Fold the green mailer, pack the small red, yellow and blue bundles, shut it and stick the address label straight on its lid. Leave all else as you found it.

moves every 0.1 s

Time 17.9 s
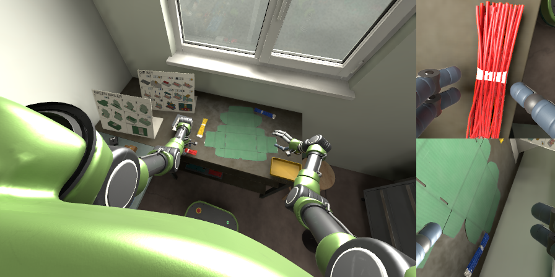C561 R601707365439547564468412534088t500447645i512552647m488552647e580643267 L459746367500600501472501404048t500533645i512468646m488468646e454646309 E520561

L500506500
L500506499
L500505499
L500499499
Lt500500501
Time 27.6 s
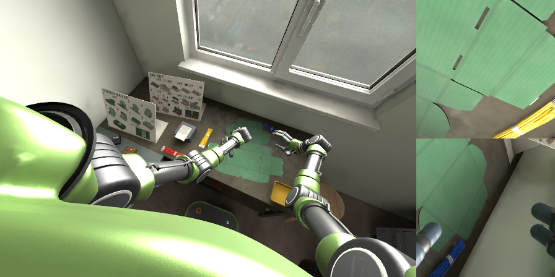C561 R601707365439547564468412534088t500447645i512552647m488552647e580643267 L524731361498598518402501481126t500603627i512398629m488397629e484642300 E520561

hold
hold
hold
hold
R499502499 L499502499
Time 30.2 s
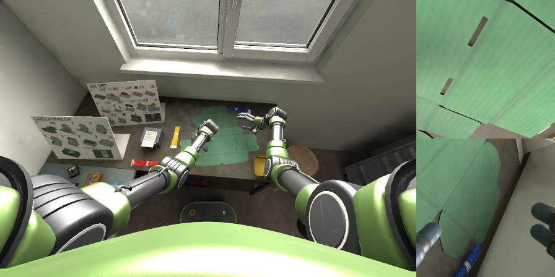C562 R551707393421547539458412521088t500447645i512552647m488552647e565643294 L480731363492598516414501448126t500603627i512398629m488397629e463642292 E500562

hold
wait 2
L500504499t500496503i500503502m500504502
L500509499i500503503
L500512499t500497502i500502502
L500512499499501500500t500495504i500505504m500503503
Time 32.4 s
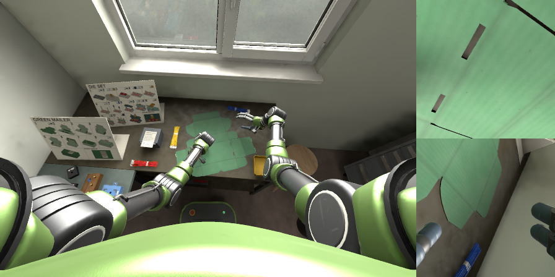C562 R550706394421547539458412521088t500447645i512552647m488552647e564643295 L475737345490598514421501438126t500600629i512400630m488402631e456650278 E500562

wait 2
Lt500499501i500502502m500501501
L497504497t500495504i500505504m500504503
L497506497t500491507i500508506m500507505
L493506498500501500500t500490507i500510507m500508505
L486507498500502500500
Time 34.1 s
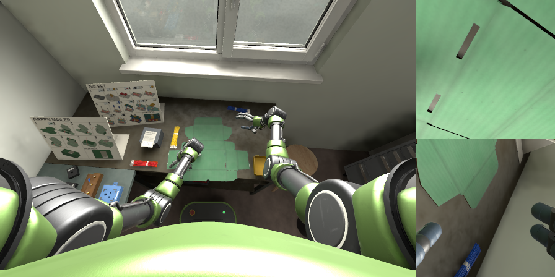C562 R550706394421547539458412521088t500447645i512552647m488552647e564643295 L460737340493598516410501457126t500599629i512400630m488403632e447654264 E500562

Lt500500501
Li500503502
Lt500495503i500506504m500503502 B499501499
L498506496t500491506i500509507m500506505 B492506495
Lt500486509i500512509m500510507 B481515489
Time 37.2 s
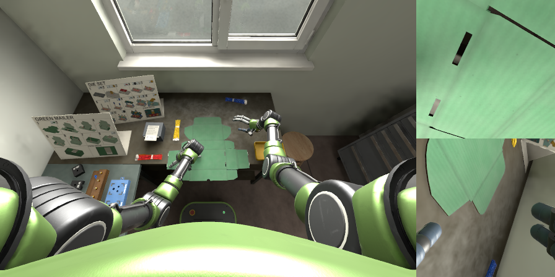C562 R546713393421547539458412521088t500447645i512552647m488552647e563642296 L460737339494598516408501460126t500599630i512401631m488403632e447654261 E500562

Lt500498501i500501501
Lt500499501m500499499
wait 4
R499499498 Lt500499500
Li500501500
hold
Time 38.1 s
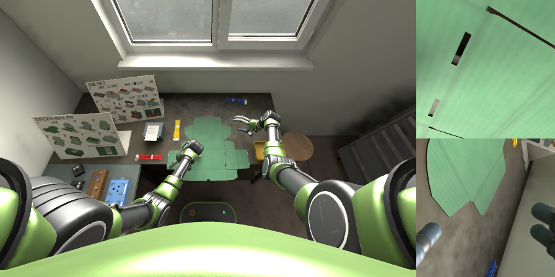C562 R546713393421547539458412521088t500447645i512552647m488552647e563642296 L460737339494599516408501460126t500598630i512401631m488402632e447654261 E500562

Lt500501500
L500502498t500501499
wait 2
L499499497m500499500
L499495498
L500495501500499500500
L501497505500497500500
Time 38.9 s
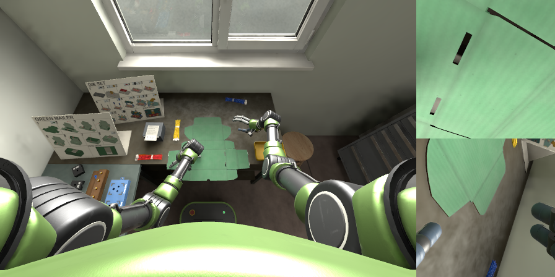C562 R546713393421547539458412521088t500447645i512552647m488552647e563642296 L460736338494599516408501460126t500597631i512403632m488401631e446654261 E500562

L502500506500496500500t500502499i500498499m500500499
L502503505500496500500
L502506504t500502499i500498499
L501508501
L500508500m500499499
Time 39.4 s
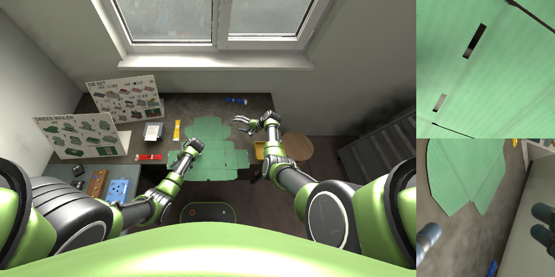C562 R546713393421547539458412521088t500447645i512552647m488552647e563642295 L461737341493599516410501456126t500601629i512401630m488402632e448654265 E500562

L499507499
L499507498t500498501
L499507497500501500500
L499507496t500497502
L499507495500502500500i500502501
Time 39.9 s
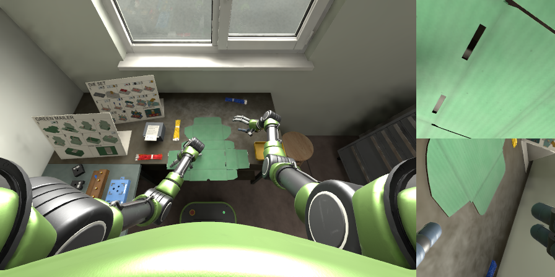C562 R546713393421547539458412521088t500447645i512552647m488552647e563642296 L461738341494598516410501456126t500601629i512400630m488403632e448654265 E500562

hold
L499507495
hold
Lt500497502i500502502
Li500503502
hold
R498502500 L500507495502502500500
R494509502 L500506494507502500500
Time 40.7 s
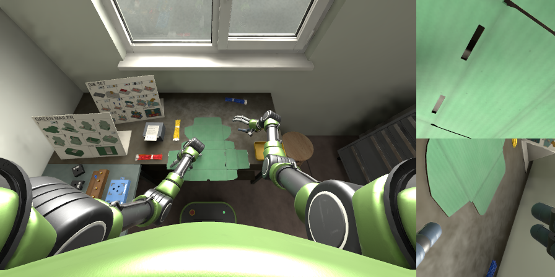C562 R546714393421547539458412521088t500447645i512552647m488552647e563642296 L461737341493598517410501457126t500600629i512400630m488403632e448654264 E500562

R489516503 L500505493513502500500i500504502
R485519504500499499500 L499504493516501499500
R482517503 L499504493517501498500i500503502
R479513502 L499504494513501497500
R476509501500500500500 L499505495509500497500
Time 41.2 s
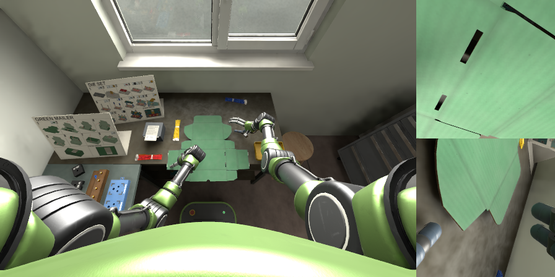C562 R540721395420547538457412520088t500447645i512552647m488552647e562639302 L461736340491593535409507459126t500600629i512402632m488403632e444655255 E500562

R474504500 L499506496506500497500
R473501500 Li500501501
R472500499
R475494498500499500500 L499507497499500497500
R482481495500496500500 L499508497496500498500
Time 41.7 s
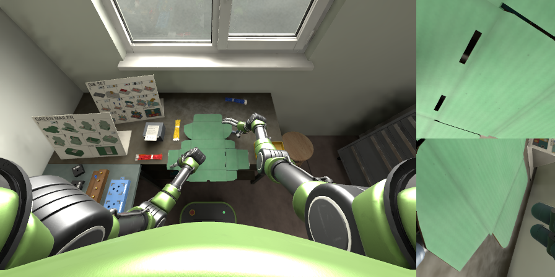C562 R530722395420547538458412520088t500447645i512552647m488552647e557640301 L461736340491592539409508460126t500600629i512401631m488403632e443655254 E500562

R490468490500492500500 L499509497493499499500
R495459484501489500500 L499510498491499500500i500502501
R497456478503487500500 L499510498492499500500
R496457472506486500500 L499509497495499501500
R495461466508486500500 L499509497499500502500
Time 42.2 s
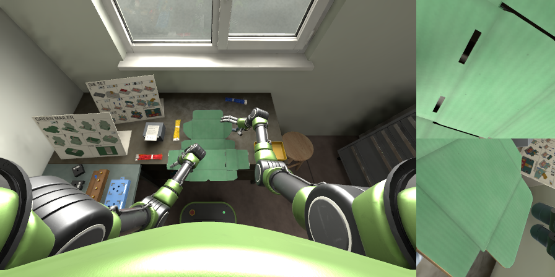C562 R526708389416547528455412513090t500445645i512552647m488552647e556646291 L461737340491595529409504459126t500599630i512400630m488403632e446655258 E500562

R492466461509486500500t500502501 L499509497503499503500t500499501i500503502
R491471457510486501500t500503501 L499509497506499504500
R491476454510485502500t500505501 L499508497508499505500
R491482451510485503500 L499508496510500505500
R492487450510485504500t500508501 L499508496512500505500
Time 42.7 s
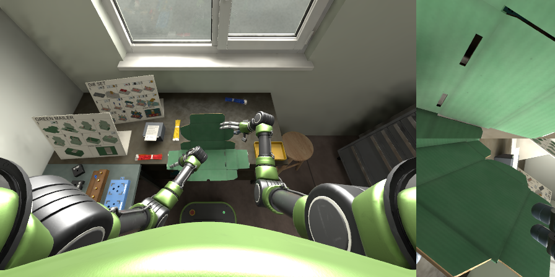C562 R523694370411543515455412488092t500443645i512552647m488552647e554652273 L461737340486592537409503459126t500601629i512402631m488403632e445655256 E500562

R494493448509485504500t500508501 L498507496513500506500
R498498448509486503500t500507501 L498507497514499506500t500497502
R500504448509486503500 L498507497514499506500
R501510449509485502500 L498507497513500505500t500497502
R501512455507487502500t500504500i500499500m500499500 L499507498510500504500
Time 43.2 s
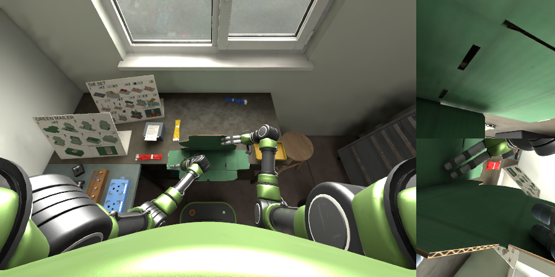C562 R522693348408539502462414465089t500447646i512552647m488553647e552655256 L461736340479581555409504460126t500600629i512401631m488403632e443655253 E500562

R500510470503491502500t500506500i500497500m500496500 L498508498506499502500
R499506484500496502500t500510500i500494500m500493500 L498508499
Ri500494500m500493500
R498503497t500509501i500496500m500495500
Rt500507501i500501500m500496500
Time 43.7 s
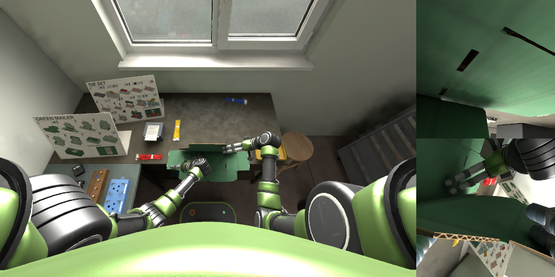C562 R523695341408539497466417457085t500446645i512547647m488551647e552655250 L461736340478578559408504461126t500599629i512401630m488403632e442655252 E500562

R497500505495502501500t500505501m500498500
R496495521492507501500t500504501i500503500 L498508500498498499500
R495491539488512501500i500503500m500499500 L498508500495498497500t500499501
R495492554486516500500t500503500 L498508500490498495500
R495497562485518499500t500502500 L498508500486498494500i500503502
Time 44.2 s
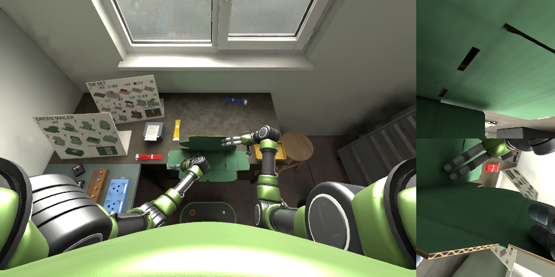C562 R522692351408539504462413468087t500447645i512550647m488551647e553655259 L461736341480581555408504461126t500600629i512401631m488403632e443655253 E500562

R498504566486519498500i500501500m500499500 L498508500484498494500
R503512565486519497500i500501500m500501500 L498508499483498493500
R507520562486518497500t500499500i500502500 L498508499483498493500
R509528558486518498500 L498509499483498493500t500497502
R508535553487518499500m500501500 L498509498483498494500
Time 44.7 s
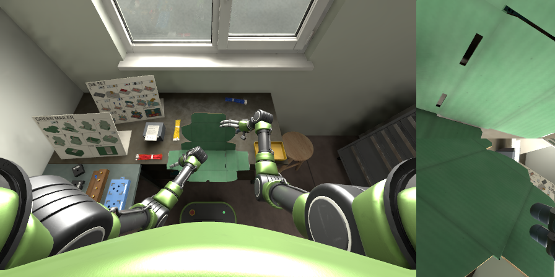C562 R524698379412544519455411499087t500447645i512551647m488551647e555650282 L461737340488594533408503460126t500600629i512401631m488403632e445655258 E500562

R506535542489516499500 L498508498485498494500
R504524525 L498508498490498496500
R502511510497505499500
hold
hold
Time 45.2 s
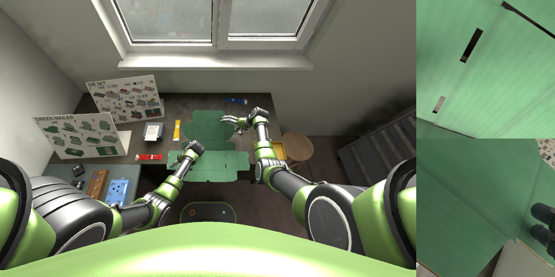C562 R526708389416547527456411514087t500447645i512552647m488552647e556644294 L461737340493598520408501460126t500600629i512401631m488403632e447654262 E500562

hold
hold
hold
R499500501
Li500504503
R499500501
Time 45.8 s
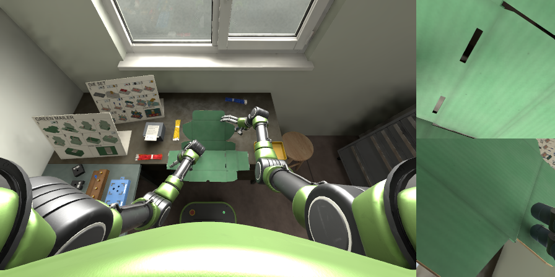C562 R526708390416547527455412514087t500447645i512552647m488552647e556644294 L461737340493598520408501460126t500600629i512401631m488403632e447654262 E500562

hold
hold
hold
R515500496 L499509497496498498500
R530500492 L499509497493498497500
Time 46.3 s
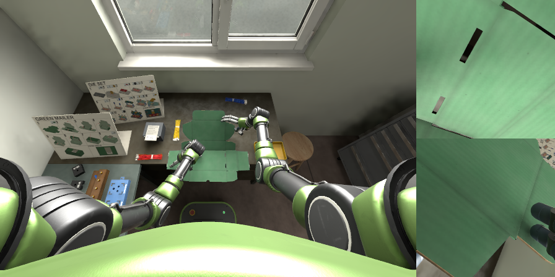C562 R528708389416547527455412514087t500447645i512552647m488552647e557644294 L461737340494598517409501460126t500600629i512400630m488403632e447654262 E500562

R539500488500501500500 L499510497490498496500
R537500483499503499500 L499510497490498496500i500505503
R524501471497508498500 L499511497489498496500
R509502459496513496500 L499512497489498496500m500498499
R496503451495517496500 L499512496489498496500
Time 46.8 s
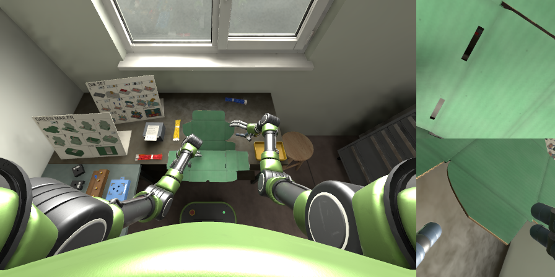C562 R540708378421550534455414521087t500447645i512552647m488552647e559649283 L461738340500600503409501459126t500600629i512401631m488401631e448653269 E500562

R490504447494519495500 L499512496489498496500m500498499
R484506442494522495500 L499513496492498497500t500497502i500504503
R479509437493525495500
R475511431493527496500 L499512496497498500500m500501501
R473512428493528497500 L499512496498498500500
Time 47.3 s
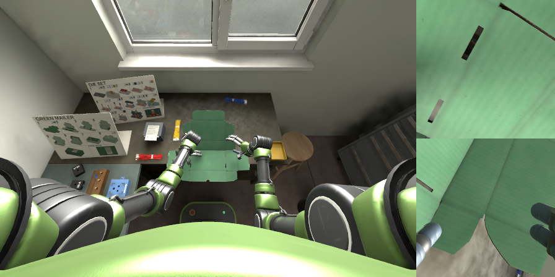C562 R532712353441560554460420545087t500447645i512552647m488552647e552655249 L461738340503600495409500459126t500600629i512401631m488399629e449652274 E500562

R472513427493528497500 Lm500502501
R472514428493528496500 Lm500503502
R473515430493528496500
R474516433494528495500 Lm500503502
R476518440495527495500
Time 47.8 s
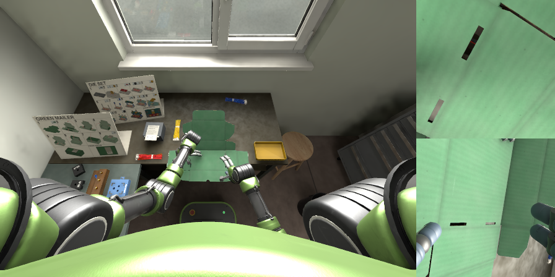C562 R521719323471569566479428566087t500447645i512552647m488552647e562650220 L461738341503600495409500459126t500600629i512401631m488400630e450652275 E500562

R478520449496526495500
R480524462498524496500 Lm500504502
R481527474500523496500
R484525488501518498500 Lt500497503m500504503
R488520500501513499500
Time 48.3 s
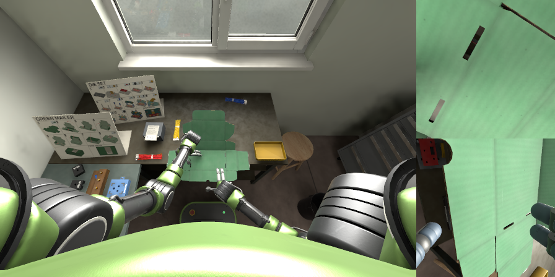C562 R513729309498570571498429570087t500447645i512552647m488552647e577649229 L461738340503600495409501459126t500601628i512402631m488400630e449652275 E500562

R493512513 Lt500496503
R497504523 Lt500494504
R499495526499501500500
R500489522 Lm500504503
R499480516 Lm500505503
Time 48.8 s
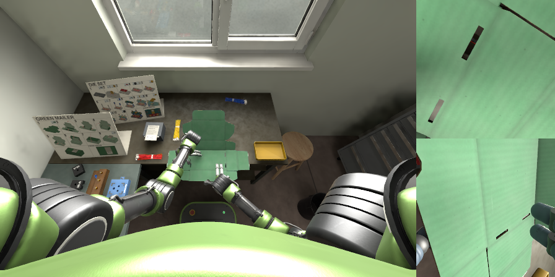C562 R513729317501571570501430571090t500444645i512552647m488552647e570652232 L461738341503600495409500459126t500600629i512401631m488400630e450652275 E500562

R499472512
R498468513t500504501 Lt500495503
R498467518t500506501
R498471524t500508501 Lm500506503
R498475529t500508501
